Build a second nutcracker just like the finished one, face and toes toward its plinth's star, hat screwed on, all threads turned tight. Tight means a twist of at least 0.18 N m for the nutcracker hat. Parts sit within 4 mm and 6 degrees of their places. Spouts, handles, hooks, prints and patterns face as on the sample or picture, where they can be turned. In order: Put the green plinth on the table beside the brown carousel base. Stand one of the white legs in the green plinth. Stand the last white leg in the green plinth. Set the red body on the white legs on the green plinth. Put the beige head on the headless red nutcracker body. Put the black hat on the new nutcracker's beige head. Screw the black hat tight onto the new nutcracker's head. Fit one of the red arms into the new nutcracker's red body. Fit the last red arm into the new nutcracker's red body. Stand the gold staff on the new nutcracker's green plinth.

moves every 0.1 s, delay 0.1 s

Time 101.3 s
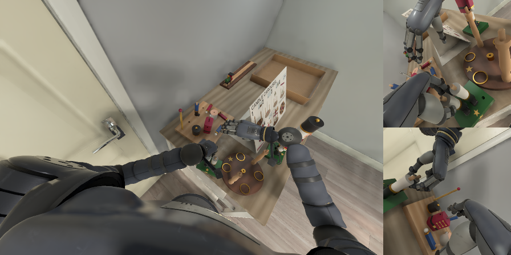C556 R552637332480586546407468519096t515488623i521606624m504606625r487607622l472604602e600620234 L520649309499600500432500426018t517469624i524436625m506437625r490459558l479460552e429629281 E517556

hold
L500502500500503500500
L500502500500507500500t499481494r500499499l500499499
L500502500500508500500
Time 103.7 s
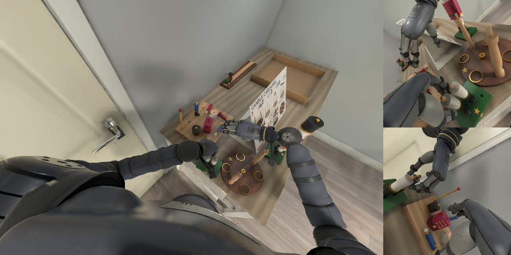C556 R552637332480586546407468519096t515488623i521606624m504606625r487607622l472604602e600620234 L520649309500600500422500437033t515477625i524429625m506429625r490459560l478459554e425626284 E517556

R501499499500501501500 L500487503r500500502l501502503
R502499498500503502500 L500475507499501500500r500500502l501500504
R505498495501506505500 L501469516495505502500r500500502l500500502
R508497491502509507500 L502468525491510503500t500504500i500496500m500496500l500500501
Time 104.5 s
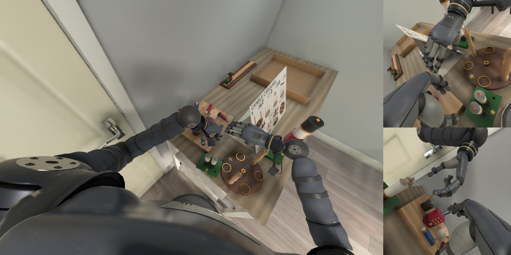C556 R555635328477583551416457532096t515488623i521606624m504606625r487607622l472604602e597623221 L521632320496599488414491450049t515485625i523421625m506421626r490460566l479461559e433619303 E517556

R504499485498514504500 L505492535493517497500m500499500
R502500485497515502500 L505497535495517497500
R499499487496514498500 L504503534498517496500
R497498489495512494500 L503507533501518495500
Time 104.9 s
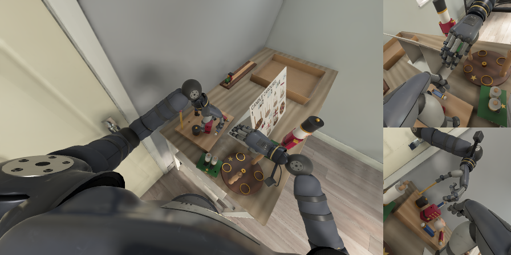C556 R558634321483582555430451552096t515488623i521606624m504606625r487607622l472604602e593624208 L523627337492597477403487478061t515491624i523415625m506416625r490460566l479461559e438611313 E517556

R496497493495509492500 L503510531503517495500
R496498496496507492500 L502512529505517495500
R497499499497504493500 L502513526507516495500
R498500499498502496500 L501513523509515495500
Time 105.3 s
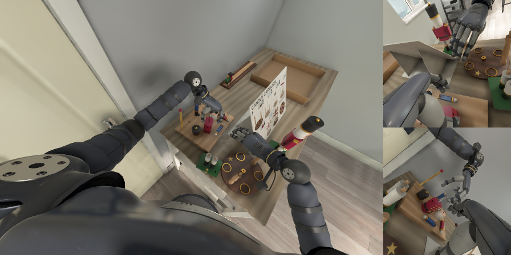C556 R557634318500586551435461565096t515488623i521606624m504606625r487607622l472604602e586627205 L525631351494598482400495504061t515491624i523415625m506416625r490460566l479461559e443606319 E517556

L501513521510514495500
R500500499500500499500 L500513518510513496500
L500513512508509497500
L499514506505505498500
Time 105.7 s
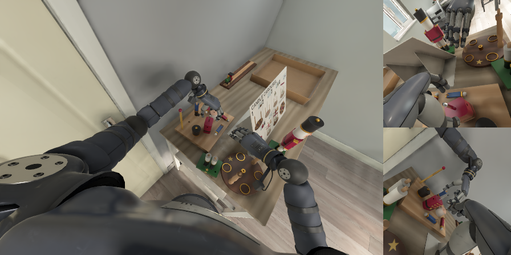C556 R557634317504587549435465567096t515488623i521606624m504606625r487607622l472604602e584628206 L525636360498600494403499522061t515491624i523415625m506416625r490460566l479461559e446604321 E517556

L500510502
L500503500
hold
hold
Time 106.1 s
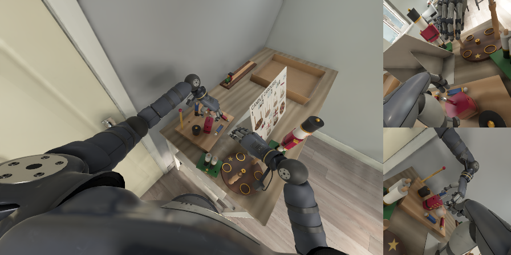C556 R557634317504587549434465567096t515488623i521606624m504606625r487607622l472604602e584628206 L525641363500600500404500529061t515491624i523415625m506416625r490460566l479461559e446604320 E517556

L500507500
L500514500
L500516499
L500514499
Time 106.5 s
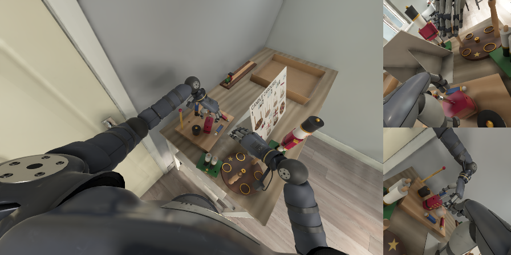C556 R557634317504587549434465567096t515488623i521606624m504606625r487607622l472604602e584628206 L525645363500600500404500529061t515491624i523415625m506416625r490460566l479461559e447605319 E517556

L500513499
L500511500t500496500i500504500m500504500
L500508500t500495500i500505500m500505500
L500506500i500505500m500505500
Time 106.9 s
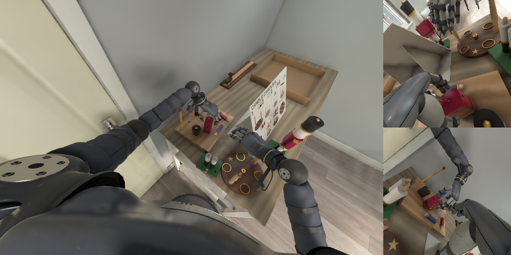C556 R557634317504587549434465567096t515488623i521606624m504606625r487607622l472604602e584628206 L525650362500600500404500529057t515489625i523417625m506417625r490460566l479461559e447607318 E517556

Lt500496500i500505500m500505500
Lt500496500i500505500m500505500
Lt500496500i500505500m500505500
Lt500496500i500505500m500505500
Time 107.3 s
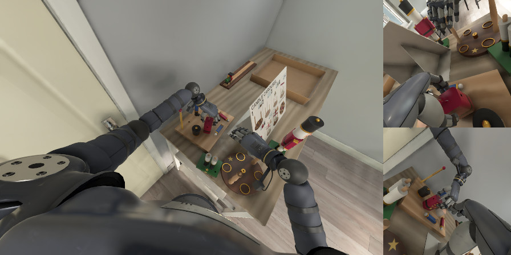C556 R557634317504587549434465567096t515488623i521606624m504606625r487607622l472604602e584628206 L525651362500600500404500529046t515484625i523423625m506424625r490460566l479461559e447607318 E517556

Lt500496500i500505500m500505500
Lt500499500i501500500m500501500
Lt501483497i499506499m500507498r500500499l500499499
Lt503467491i498514497m499514495r500500497l501499498
L500498500t504458485i498520495m499520492l501499497
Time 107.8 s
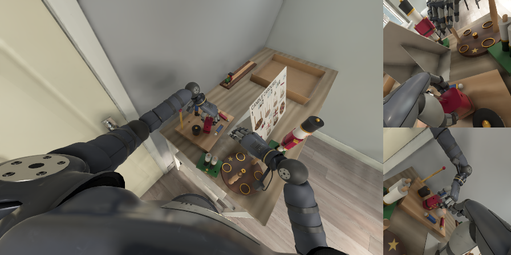C556 R557634317504587549434465567096t515488623i521606624m504606625r487607622l472604602e584628206 L525651362500600500404500529042t515483625i524426625m506426626r490460566l478461559e447607318 E517556

L501488499499502501500i498521494r500500497
L503477498499505501500t503459484i498523493m500523491r500500497l500500498
L505471495498511501500r500500497l500500498
L507470490496516502500r500500497l500500498
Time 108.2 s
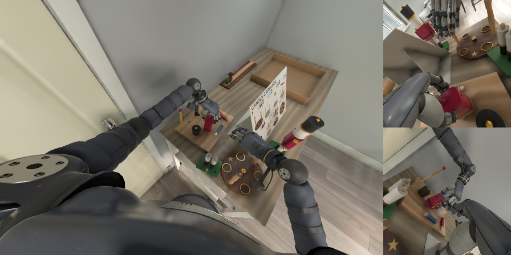C556 R557634317504587549434465567096t515488623i521606624m504606625r487607622l472604602e584628206 L526645362499600499406500534039t515480624i523427625m507427625r490460562l479460556e448605319 E517556

L507471487496518502500
R500500500 L506473485496518502500t504459484i498522494r500499497l500499498
L504473482496518501500e509481512
L502473480496519501500e504477514
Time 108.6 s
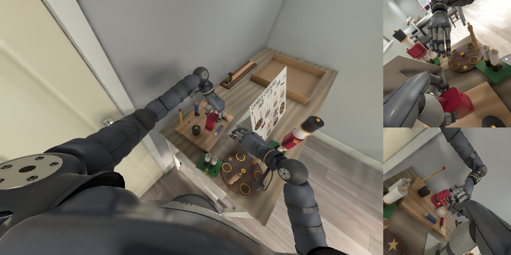C556 R557634317504587549434465567096t515488623i521606624m504606625r487607622l472604602e584628206 L529633355495600494418500558039t515481624i524427625m508427625r490460558l479460553e454598324 E517556

L500475479496519500500t505458484r500499498l500499498e502479512
L500476477496518500500e503482509
L499476475496518500500e502485507
L499477474497519499500r499498499e501485507
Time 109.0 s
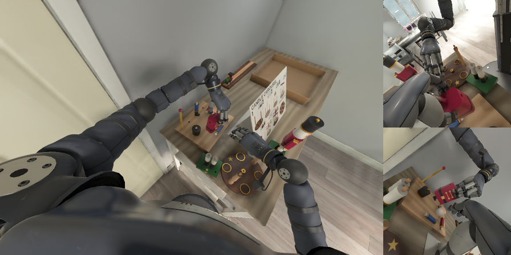C556 R557634317504587549434465567096t515488623i521606624m504606625r487607622l472604602e584628206 L529623347493599491435503576039t515481624i524427625m508427625r490459556l478459551e456590329 E517556

L498479473497519498500e499483508
L497481472497518498500e498482508
L496483472498518498500e498482507
L496485472499518498500e498481507
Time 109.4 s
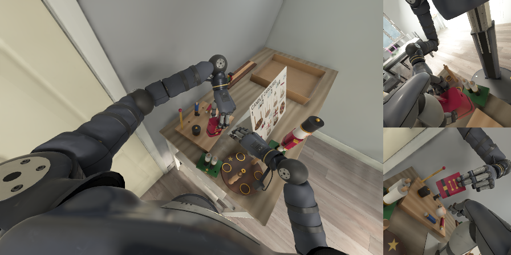C556 R557634317504587549434465567096t515488623i521606624m504606625r487607622l472604602e584628206 L528614335492599489459507591039t515481624i524427625m508427625r490457556l478458551e456582332 E517556

L496488473499519498500e499484505
L496490473499519498500e502486504
L496493474499518497500e502486504
L496496475500518497500e502488503
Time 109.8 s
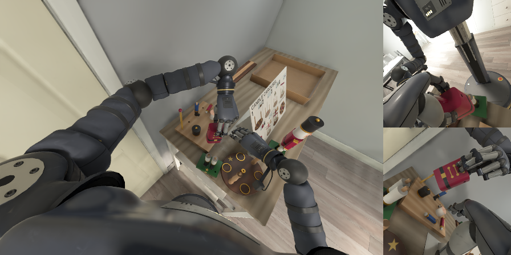C556 R557634317504587549434465567096t515488623i521606624m504606625r487607622l472604602e584628206 L526609322493599490490509599039t515481624i524427625m508427625r490457556l478458551e456575335 E517556

L496499477500518497500t506458484e504490502
L496502479501519496500e506493501
L497506481502519496500e506489502
L498509483502518497500e509491501
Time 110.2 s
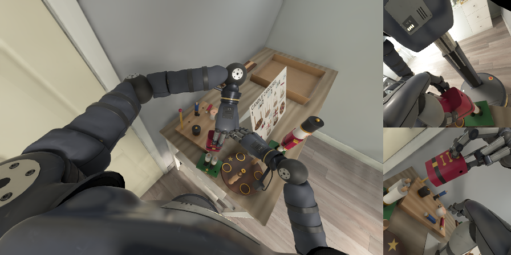C556 R557634317504587549434465567096t515488623i521606624m504606625r487607622l472604602e584628206 L524609313496600493515508599039t516481624i524427625m508427625r490457556l478458551e457571336 E517556

L499512486503517497500e510493500
L499516489503516497500e508493500
L499518493502511498500e505496500
L500517497501506498500
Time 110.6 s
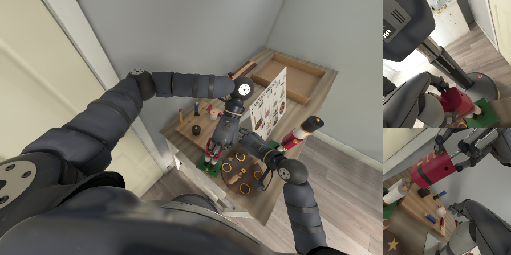C556 R557634317504587549434465567096t515488623i521606624m504606625r487607622l472604602e584628206 L524616307499600498543502590039t517481624i524427625m508427625r490457556l478458551e461567336 E517556

L500510499501503499500
hold
hold
hold
hold
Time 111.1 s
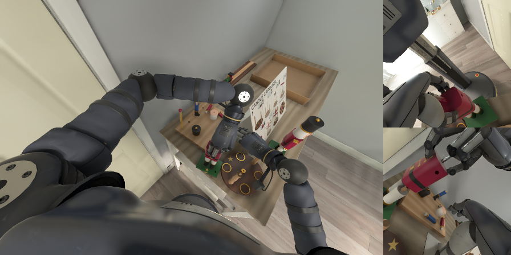C556 R557634317504587549434465567096t515488623i521606624m504606625r487607622l472604602e584628206 L524619307500600499546501589039t517481624i524427625m508427625r490457556l478458551e462568336 E517556

L500503500500502500500
L501506499501503500500
L501506499
L500504499
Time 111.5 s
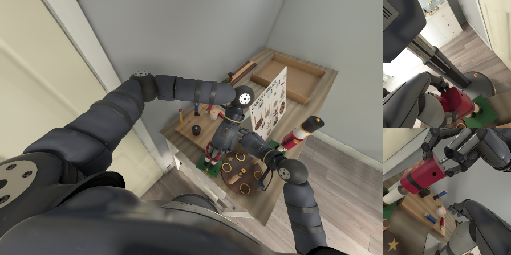C556 R557634317504587549434465567096t515488623i521606624m504606625r487607622l472604602e584628206 L524621306500600500548500588039t517481624i524427625m508427625r490457556l478458551e463569336 E517556

L500505500
L499506500
L499506500
L500505501500500501500
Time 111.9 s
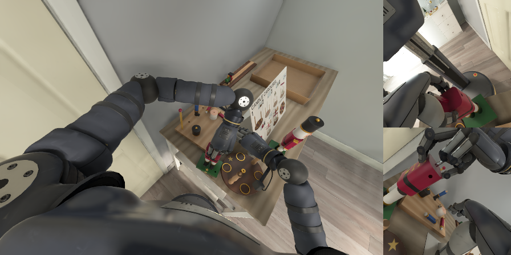C556 R557634317504587549434465567096t515488623i521606624m504606625r487607622l472604602e584628206 L524623306500600500548500587039t517481624i524427625m508427625r490457556l478458551e463570335 E517556

L500505501
L499505501
L499504501
L499503501
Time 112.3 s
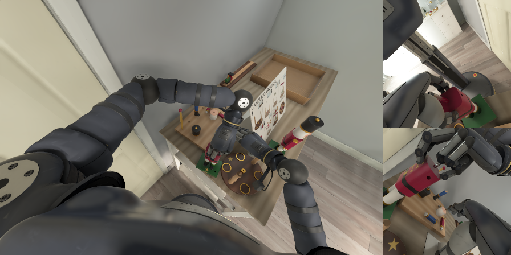C556 R557634317504587549434465567096t515488623i521606624m504606625r487607622l472604602e584628207 L524625307499600500549500587039t517481624i524427625m508427625r490457556l478458551e463571335 E517556

hold
hold
L499506501t504456482m498523491
L499509501501500501500t504455481i497523493
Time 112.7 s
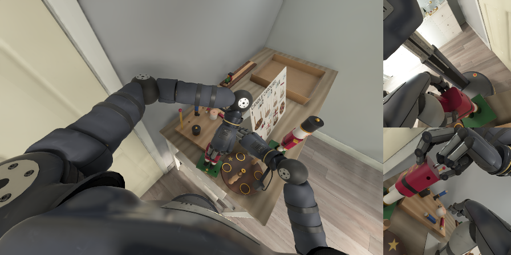C556 R557634317504587549434465567096t515488623i521606624m504606625r487607622l472604602e584628207 L524625307500600500549500587039t517481624i524427625m508427625r490457556l478458551e463571335 E517556

L500510501
L500511501
L499511501500500501500
L499512501
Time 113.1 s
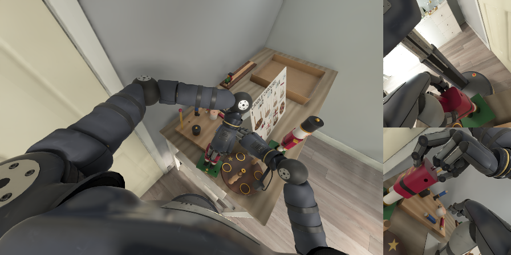C556 R557634318504587549434465567096t515488623i521606624m504606625r487607622l472604602e584628207 L524627307499600501549500587039t516481624i523427625m507427625r490457556l478458551e464572335 E517556

hold
hold
hold
L500506500
L500501500
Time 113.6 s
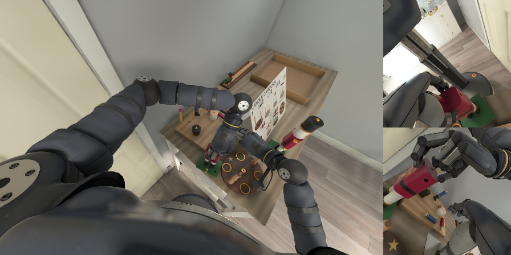C556 R557634317504587549434465567096t515488623i521606624m504606625r487607622l472604602e584628207 L524627307498600501549500587039t516481624i523428625m507428624r490457556l478458551e464572335 E517556

L500498500
L500496502500498500500
L498496506500495500500
L496496509500492500500e490495503
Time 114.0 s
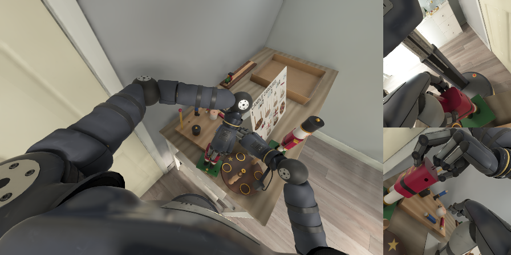C556 R557634317504587549434465567096t515488623i521606624m504606625r487607622l472604602e584628206 L524627307498600501548501588039t516481624i523427625m507428625r490457556l478458551e463572335 E517556

L496498509500491500500e489495503
L497499508501491500500
L498501505
L500504501t502464489i499518496m498518494
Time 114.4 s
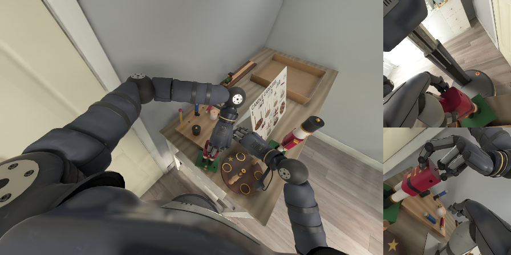C556 R557633317504587549434465567096t515488623i521606624m504606625r487607622l472604602e584628206 L522626311498600501535500594039t516481624i523427625m507428625r490457556l478458551e459571336 E517556

Lt500487498i500506499m499506499
Lt500501500i500499500m500499500
L500503500t500502500i499498500m501498500
Lt500502500i499497500m501497500
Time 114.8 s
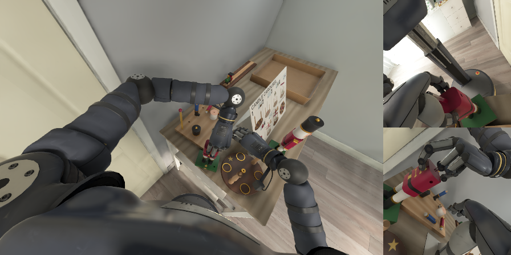C556 R557633317504587549434465567096t515488623i521606624m504606625r487607622l472604602e584628207 L522627311498600501535500594042t516484625i524426625m507426625r490457556l478458551e459571336 E517556

Lt500503500i500496500m500496500
Lt499507499i500492500m500492500r500502504l500501504
Lt499504500i501494500m499495500r500501504l500501503
Lt499501500i500498500r500502507l501502506
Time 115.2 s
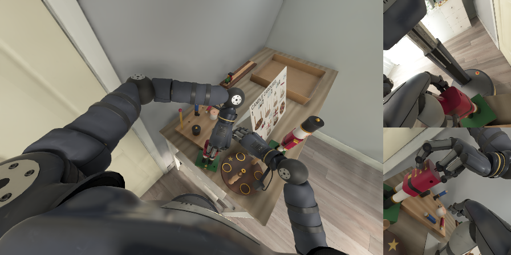C556 R557633317504587549434465567096t515488623i521606624m504606625r487607622l472604602e584628206 L522627311498600501535500594054t516489624i523420625m507420625r490458558l478459553e459571336 E517556

Ll501501503
Li500501500r500500504l500500503
Lt500499500r500500502l500500502
Lr500500502l501501502
Ll501500501
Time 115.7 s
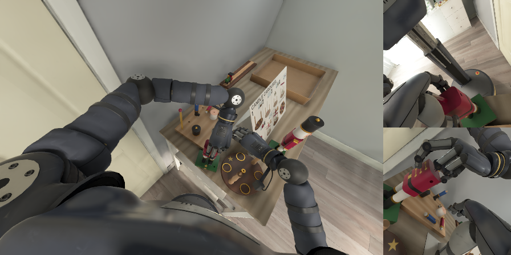C556 R557633317504587549434465567096t515488623i521606624m504606625r487607622l472604602e584628206 L522627311498600501535500594054t515488624i523419625m506419625r490459564l478460558e459571336 E517556

Lr500500502l501500501
Ll500500501
Rr500499500
Ri501500500m501500500r500480501l501492504
Ri502500500m502500500r501448487l503463506
Ri502500500r502438457l507439486
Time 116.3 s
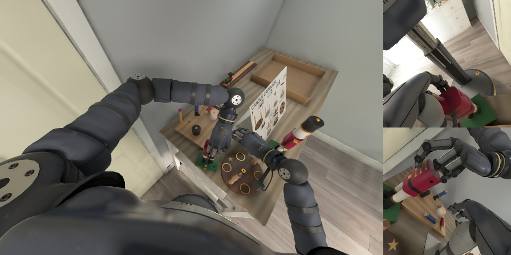C556 R557633317504587549434465567096t515488623i522605624m505606625r487594623l472599605e584628206 L522627311498600501535500594054t515488624i524419625m506419625r490459566l478461560e459571336 E517556

Rr502459447l506447460
Rr502486461l505474456
Rr501499488l501496474
Rr500500498
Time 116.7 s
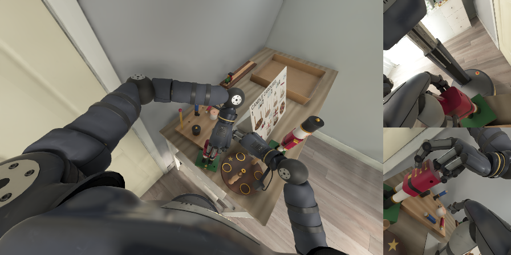C556 R557633317504587549434465567096t515488623i523606624m506606625r490540571l479538571e584628206 L522627311498600501535500594054t515488624i524419625m506419625r490459566l478461560e459571336 E517556

R499499500t500504501i500493501m500496500r500500497l500501495 L500497500
R496497502498501501500t500512501i500485501m500488500 L500486500
R492495505497503503500i501486501m500488500l500500497 L500473502500499500500
R488492510495505504500t500513500i501489500m500488500 L502460505500498499500
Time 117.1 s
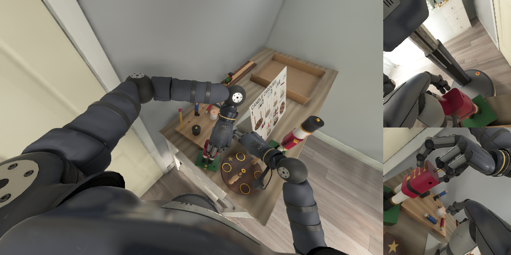C556 R555633318504588548436466568085t515496624i523594626m506598625r490540566l479539560e583628208 L522623311498600501535500594054t515488624i524419625m506419625r490459566l478461560e459570336 E517556

R485491515493507505500t500505500i500496500m500490500 L504452508499495499500t500504500i500496500m500496500e499476504
R483490521493508506500t500506500i500497500m500495500 L506450514499491500500t500512500i500487500m500487500e499472504
R484491526493509505500i499500500m501500500e481506541 L508452518499487500500m500488500e499474503
R485493530493509505500t500514500i500495500m500497500r500501499l500500499e495500543 L510454521499485499500e498478502
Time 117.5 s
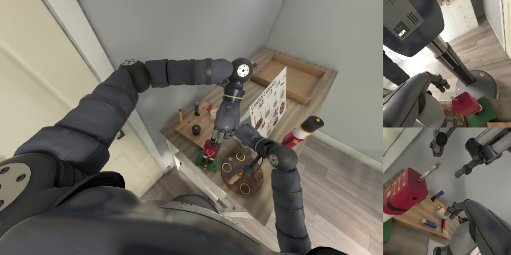C556 R549629325501592539446468578068t515505624i524587626m506588625r490540566l479539560e575632220 L525603316498600500525500597069t515495625i524411625m506411625r490459566l478461560e458560338 E517556

R487495533494509504500t500502500i500499500m500498500r500501500l501500500e505494543 L509456523499484499500e498478501
R488497534494509504500t500512500i500494500m500492500r500500499l500500499e508492542 L508460524499483500500e498480500
R489498535495509503500t500495500i500501500m501500500r500500501l500500501e508489541 L508462525499482500500e499481500
R490500535496509503500m500501500e508487539 L508466525499482499500e499483499
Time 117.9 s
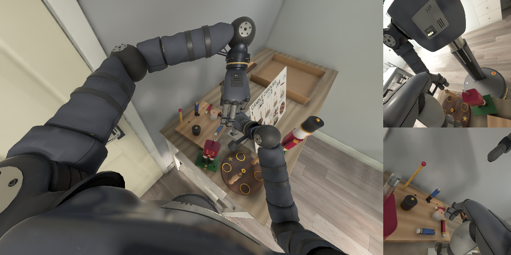C556 R544628337500595530458472586057t515512624i524584626m506585625r490540566l479539559e575630239 L528586324500600498504502600079t515500624i524406625m506406625r490459566l478461560e457551338 E517556

R491501535496509503500e507486537 L507471526499482500500e499484499
R492502536496510503500e505484536 L506476526499481501500e500486499
R493503536497510502500e504482535 L505480526499481501500e500488499
R493505535497510502500e503481532 L504485527499482500500e500491499
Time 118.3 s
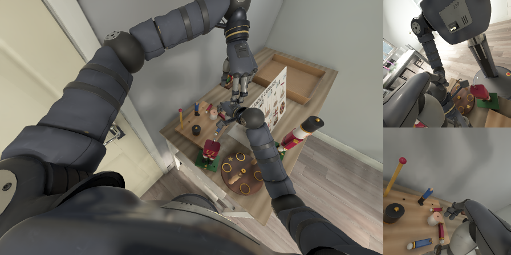C556 R540628353500597524472477593063t515508624i524585626m506586625r490540566l479539560e578624256 L531573336500600496476504597079t515500624i524406625m506406625r490459566l478461560e458544338 E517556

R494506534498510502500e502481531 L504490527500482501500
R495508534498511502500l500500499e500481529 L504495527500481501500
R496510532498512502500e491484526 L504499527500481501500
R496511530499512502500e482489520 L503503527500482502500
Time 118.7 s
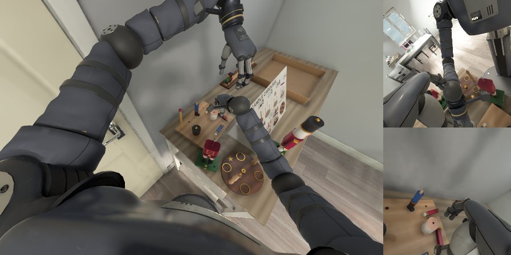C556 R537632370501598519490481598063t515507624i524585626m506586625r490540566l478539560e579616270 L533568349500600495447504584079t515500624i524406625m506406625r490459566l478461560e458541337 E517556

R496513527499512501500 L503508527500482502500
R497515522499512501500 L504513527501482502500
R498517517500513501500 L505516527501482503500
R499517512501512501500e488497507 L505519526501482503500
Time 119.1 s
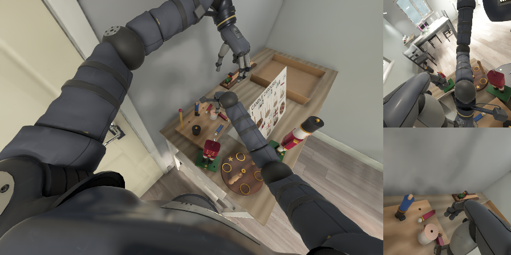C556 R536638381502599516509484598063t515507624i524585626m506586625r490540566l478539559e570612278 L535573361498600495425502567079t515500624i524406625m506406625r490459566l478461560e459541337 E517556

R500516507501509500500e497495506 L505521524501484502500
R501515504501505500500e501496504 L504519519501487502500
R500513502500502500500e501498502 L504514513501491501500
R501508500500501500500e501499501 L502507507501495500500
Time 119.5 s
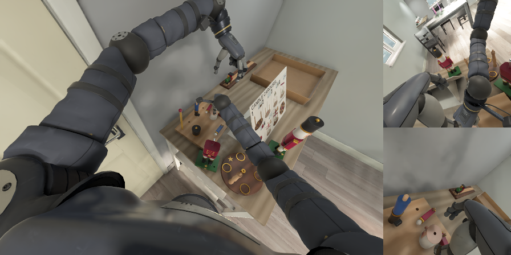C556 R536645384503599517520483596063t515507624i524585626m506586625r490540566l478539559e567610280 L537581371496600494412499548079t515500624i524406625m506406625r490459566l478461560e461544337 E517556

hold
hold
hold
R500504501500498500500
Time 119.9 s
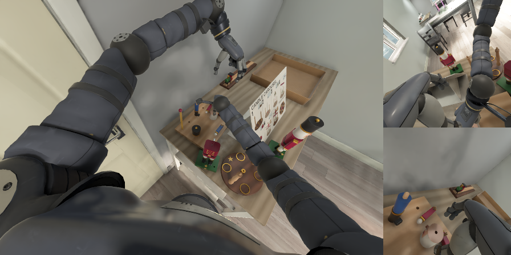C556 R536646384503598517521483596063t515507624i524585626m506586625r490540566l478539559e567609281 L537582372496600495411499546079t515500624i524406625m506406625r490459566l478461560e461545337 E517556

R501509502500496500500
R501516502
R501521503
R500522503e499498503
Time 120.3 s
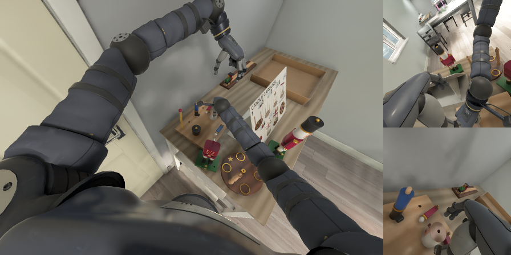C556 R536651385503599517517483597063t515507624i524585626m506586625r490540566l478539559e567610280 L537582372496600495411499546079t515500624i524406625m506406625r490459566l478461560e461545337 E517556

R500519503t500504500i500497500m500496500e503495505
R500515503t500505500i500496500m500495500e502495505
R500511502t500505500i500496500m500495500e501496504
Rt500504500i500495500m500495500e502496503
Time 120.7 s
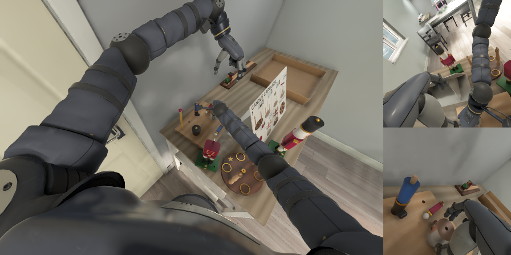C556 R537659386503598517517483597056t515511624i524582626m506582625r490540566l478539559e567608282 L537582372496600495411499546079t515500624i524406625m506406625r490459566l478461560e461545337 E517556

R500501500t500504500i500495500m500495500
Rt500504500i500495500m500495500
Rt500504500i500495500m500495500
Rt500504500i500494500m500495500
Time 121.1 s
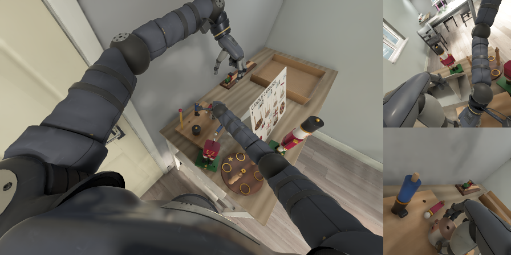C556 R537660386503598517517483597046t515515624i524577626m506576626r490540566l478539559e568607283 L537582372496600495411499546079t515500624i524406625m506406625r490459566l478461560e461545337 E517556

Rt500499500i500494500m500500499
Rt500507499i500497499m500497499r500500499
Rt501520496i499493498m500492497r500500497l501500498
R500498500500499500500t502532492i499488497m500486496
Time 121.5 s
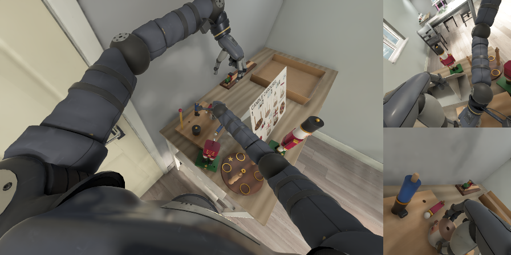C556 R537660386503598517517483597045t515514625i524573626m506575625r490540566l478539559e568607283 L537582372496600495411499546079t515500624i524406625m506406625r490459566l478461560e461545337 E517556

R500489499500498500500t503532492i498486497m500485496r500500497l501501497
R500479497500496500500t503532491i498484496m500483495r500500497
R499475491501490499500r500500497l501500498
R498476485501485498500r500500497l500500498
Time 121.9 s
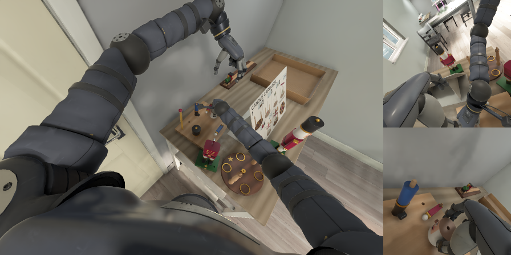C556 R536654385502598517512482598041t515518624i524573625m506574625r490540562l479540556e570607282 L537582372496600495411499546079t515500624i524406625m506406625r490459566l478461560e461545337 E517556

R498477481501483498500r500500497l500500498e532497491
R497475479501482498500
R496474477501482498500r500501497l500501498
R495474475500482499500
